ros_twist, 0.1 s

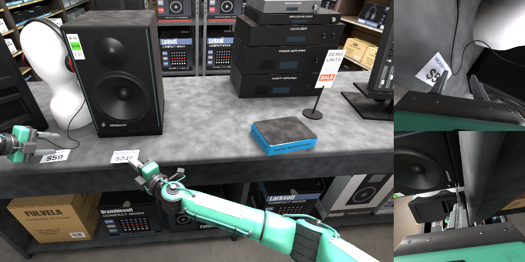R 676 168 27, 74 67 0, 0 0 -100, 0. L 774 464 48, 65 -49 -58, 47 -33 82, 50. Camera 142 -5 561, 79 -7 -61, -9 -100 0

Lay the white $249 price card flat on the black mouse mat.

right_twist: {linear: {x: 0.029, y: -0.226, z: 0.061}, angular: {x: 0.02, y: 0.28, z: 0.04}}
right_gripper: {position: 0.000}
left_twist: {linear: {x: 0.000, y: 0.001, z: 0.000}, angular: {x: 0.00, y: 0.00, z: 0.00}}
left_gripper: {position: 0.050}
